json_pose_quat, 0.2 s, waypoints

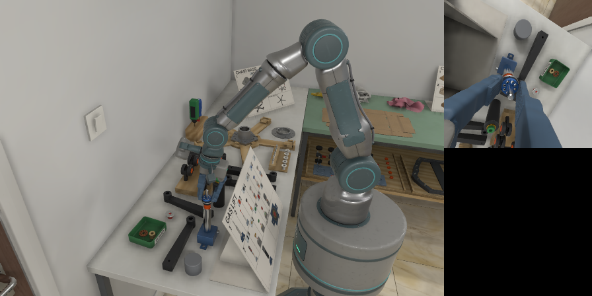R 508 -15 200, 17 -3 -98, 97 -16 17, 30. Base. Camera 446 853 908, 0 -86 -52, -100 -1 1
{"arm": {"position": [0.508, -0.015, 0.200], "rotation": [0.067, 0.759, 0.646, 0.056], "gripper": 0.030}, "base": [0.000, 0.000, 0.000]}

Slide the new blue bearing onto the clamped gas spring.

{"arm": {"position": [0.506, -0.015, 0.199], "gripper": 0.040}}
